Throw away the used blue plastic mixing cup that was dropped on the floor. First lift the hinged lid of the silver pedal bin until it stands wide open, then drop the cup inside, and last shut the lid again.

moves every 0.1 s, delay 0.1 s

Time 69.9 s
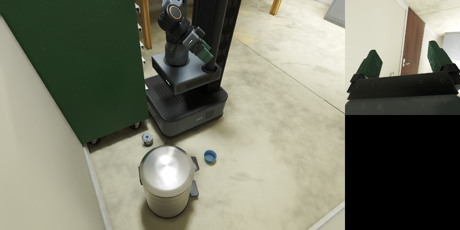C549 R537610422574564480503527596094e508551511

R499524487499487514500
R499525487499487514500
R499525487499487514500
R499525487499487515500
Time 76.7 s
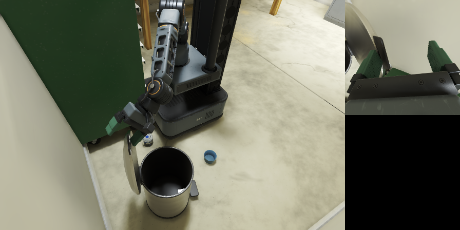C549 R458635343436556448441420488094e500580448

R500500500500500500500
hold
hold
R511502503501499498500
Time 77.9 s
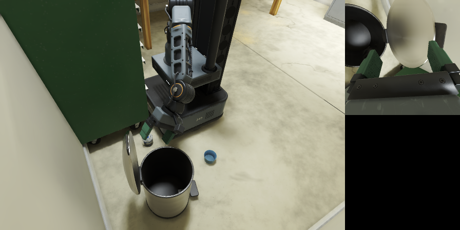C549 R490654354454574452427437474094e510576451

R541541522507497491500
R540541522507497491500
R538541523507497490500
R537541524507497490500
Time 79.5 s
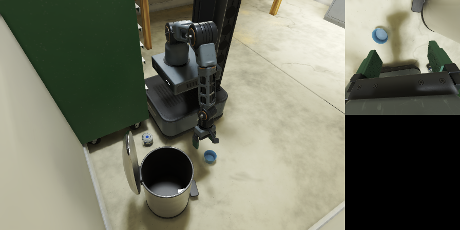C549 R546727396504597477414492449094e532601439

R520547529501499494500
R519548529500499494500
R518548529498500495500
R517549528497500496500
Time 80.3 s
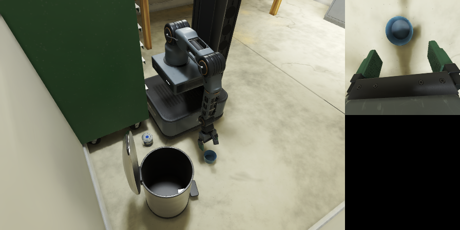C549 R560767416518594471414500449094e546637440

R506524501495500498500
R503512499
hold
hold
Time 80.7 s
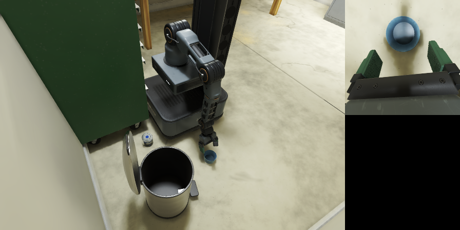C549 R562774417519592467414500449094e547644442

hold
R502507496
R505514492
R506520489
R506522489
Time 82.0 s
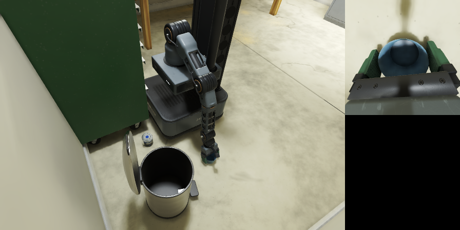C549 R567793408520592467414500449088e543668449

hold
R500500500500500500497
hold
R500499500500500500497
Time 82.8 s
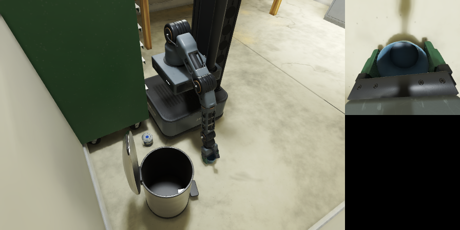C549 R567793408520592467414500449080e543668449

R499489499500501500500
R498478498
R497467497500501500500
R497462497500501500500
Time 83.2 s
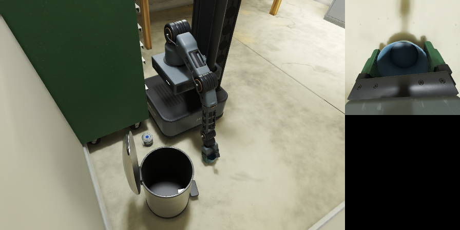C549 R566789408520592467414500449079e544662447

R497464497
R497472497500501500500
R498484498
hold
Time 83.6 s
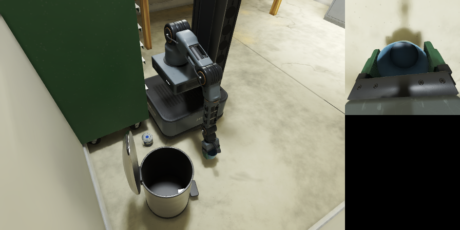C549 R565775407519592466413500450079e545647442

hold
R500500500
R500498500
R498490498500501500500
R496481496
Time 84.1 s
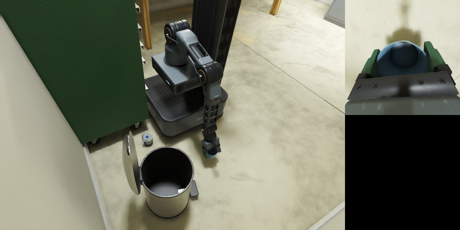C549 R565773406519592466413500451079e545645441

R492470493500503500500
R489462491500504500500
R486455487500504500500
R484452485500505500500
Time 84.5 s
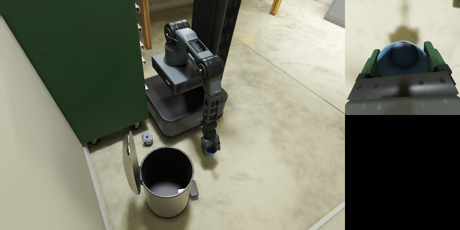C549 R562761404518592465411500454079e544634439

R482451484500506500500
R481451484499506500500
R480451484499506500500
R480451482499506500500
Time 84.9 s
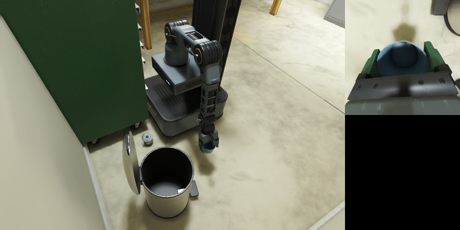C549 R553739397515592463408500462079e536610438

R479452481499505500500
R479453481499504501500
R478454481498501502500
R476455480498498503500
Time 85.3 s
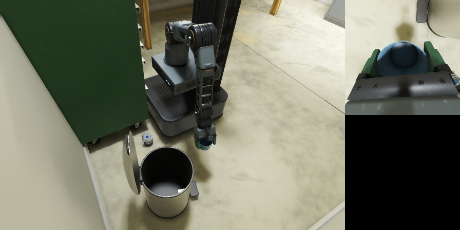C549 R544718389512591461405499468079e527594441

R474457478498496504500
R472459476497496505500
R468463473497496506500
R464469470498495506500
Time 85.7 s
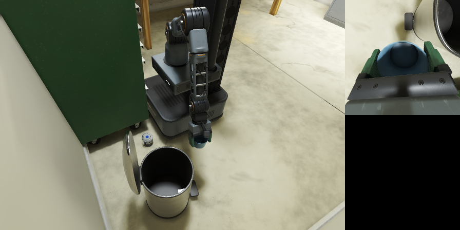C549 R535702382509590458407493464079e521585445

R461478467498495506500
R459487465498495506500
R457498465498496507500
R457506465499496507500
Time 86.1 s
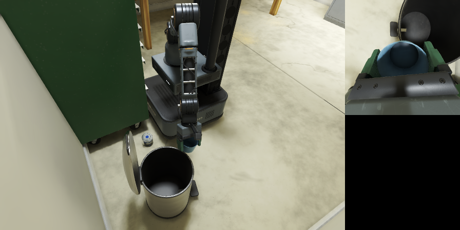C549 R519692368504590456411484458079e513584445

R459515466499496507500
R461521468499496506500
R468526474499496505500
R475528480499496504500
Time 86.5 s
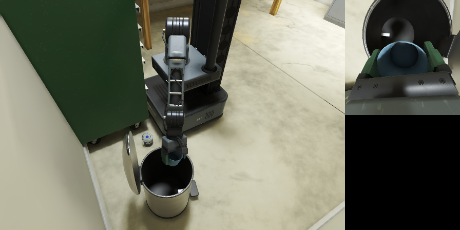C549 R500699353498589455416474453079e503599436

R485526488500497503500
R493521494500498502500
R498512498
hold
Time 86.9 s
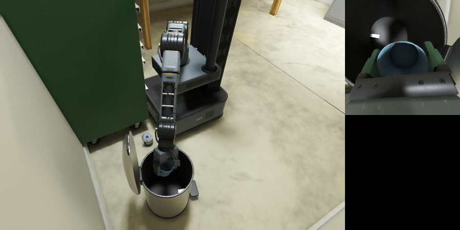C549 R495707348497589455419471449079e501607433

hold
hold
R501500501500500500515
hold
R500500500
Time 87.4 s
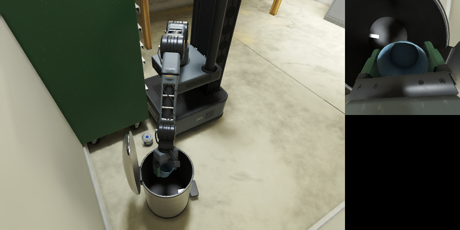C549 R495709348496589455419471449079e501608433

hold
R500500500
hold
R500498500
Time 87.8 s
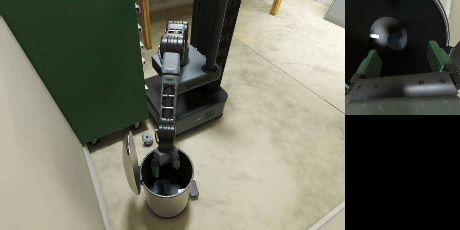C549 R495709348496589455419471449094e501608433

R500489500
R499478500500501501497
R499465500499502503500
R499456501498503504500
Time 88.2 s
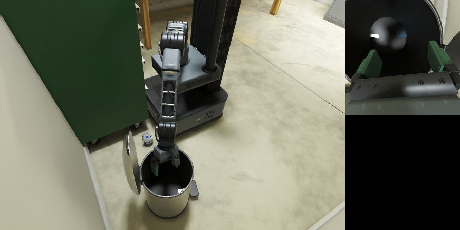C549 R494701348494589454419469450094e502602435

R500447502497503504500
R501443502496503505497
R504441502495503507500
R505442503495504508497
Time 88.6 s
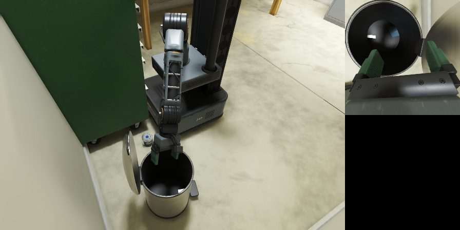C549 R495677349485585450419460456088e505586443

R506442503495504509500
R505443503495504510497
R503446503496504509500
R499450502496505508497
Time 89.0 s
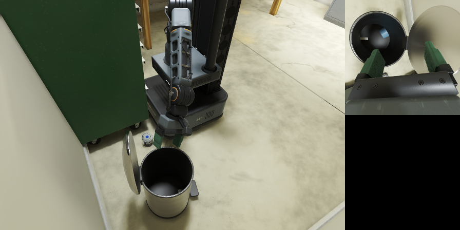C549 R497656351473579445423448463082e508577450

R492461501497506507500
R484474499498506507497
R473488497499507506500
R464497496499509506497
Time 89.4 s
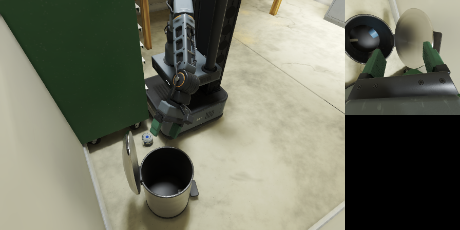C549 R490641351459573445426438473076e509572455

R458504496500511506500
R458503495500511506497
R465499496500508505500
R476493497500506504497
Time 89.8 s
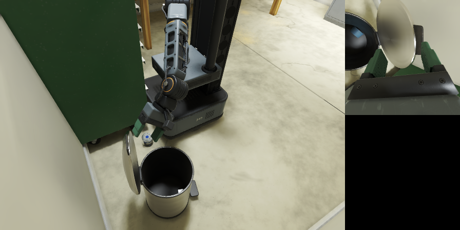C549 R474642349446569452428433484070e505576451

R488493498
R496498499500501501497
hold
R501500501500500500497
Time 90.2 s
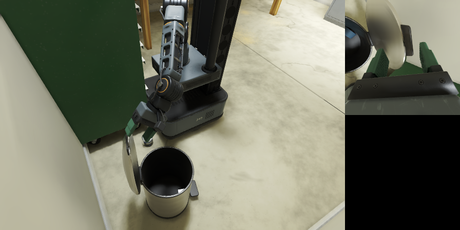C549 R471640348443568454429431486064e504577450

hold
R500500500500500500497
hold
R499500499500500500494
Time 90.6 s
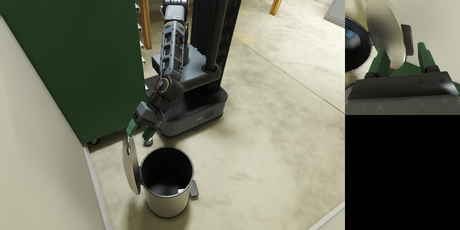C549 R471641348443568454429431485058e504577450

R494502495
R487507490
R485514490
R487519493
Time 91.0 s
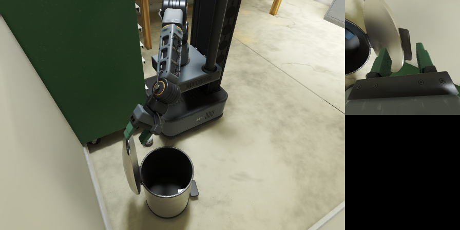C549 R467642346443568454429431486052e503579448

R492520496499499500500
R497517499499499501500
R508510502498499504500
R519505504498499507500
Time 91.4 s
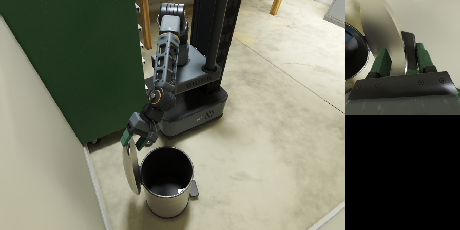C549 R465649344443567453430430486053e501583445

R532504507498499510500
R541505509497498513500
R548509510497499514500
R551513510497500513500
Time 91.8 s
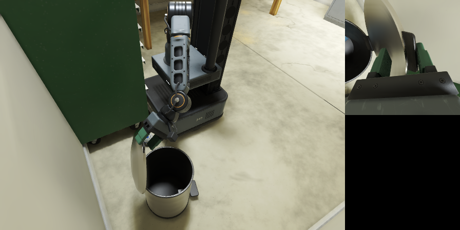C549 R479651347434555449442419488052e508582446

R552518511498500511500
R551522511499501508500
R548527510500502506500
R546531510501502504500
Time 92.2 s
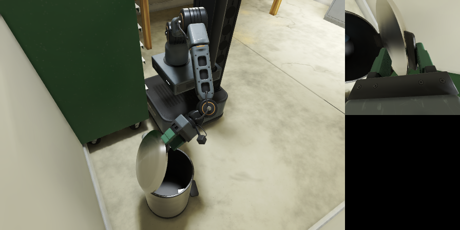C549 R502661352426543449455411491052e524589443

R543535509501502502500
R540539509501502501500
R535544508501502501500
R530548507501502500500
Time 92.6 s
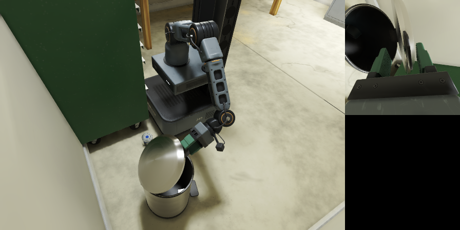C549 R519677356423542451457410492052e534602440

R521549505501502500500
R514547503501502500500
R508540502
R504531501501501500500
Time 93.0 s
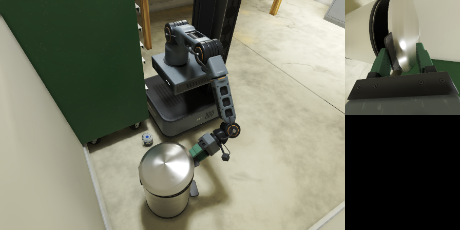C549 R526696357422542454457410492052e540619437

R502523500
R501518500
R500514500
R500512500
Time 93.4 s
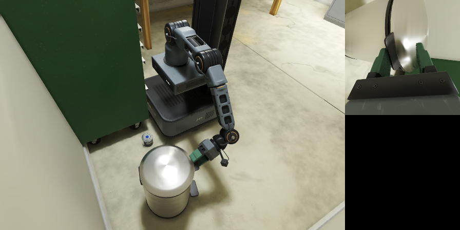C549 R527704357421542455457410491052e540627437

R500508500
hold
hold
hold
R508499502501500499540
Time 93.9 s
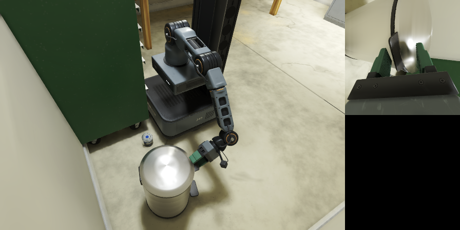C549 R527707357421542455457410491052e540629437

R517497504501501497540
R521493504502500495540
R517489503503499494540
R510482501504496493538
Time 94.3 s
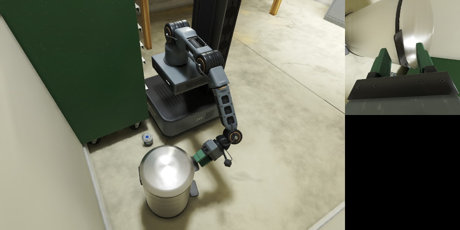C549 R532705358423546456453412490056e542628438

R504475500505495491500
R499468499507493489500
R497465499508492489500
R496465498508493490500
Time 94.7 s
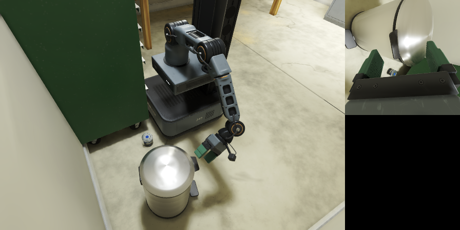C549 R535694359435560454443421478094e539607440

R497470498507494491500
R498477499506495493500
R499484500504496495500
R500492500502498497500
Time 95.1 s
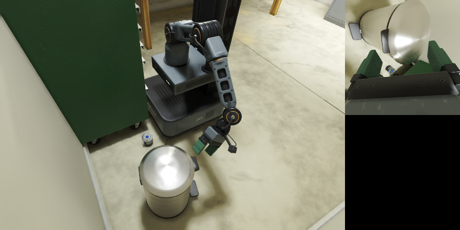C549 R534682358446572455437431465094e534595443

hold
hold
hold
hold
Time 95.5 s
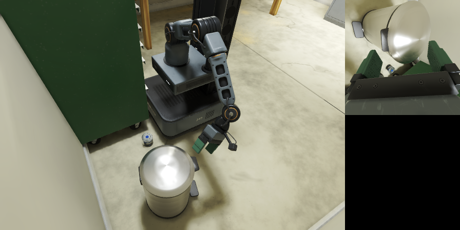C549 R534681358448573456436432464094e534595443

hold
hold
hold
hold
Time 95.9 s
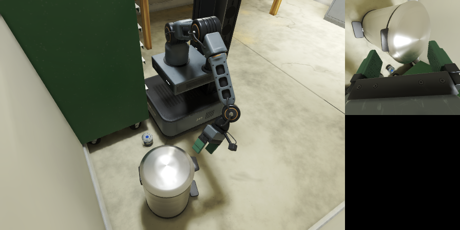C549 R534681358448573456436432464094e534595443

hold
hold
hold
hold
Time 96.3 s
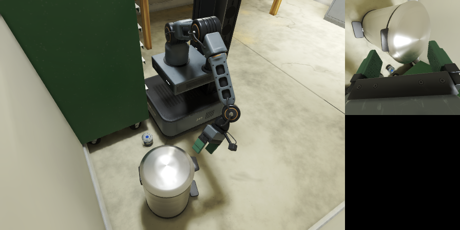C549 R534681358448573456436432464094e534595443

done
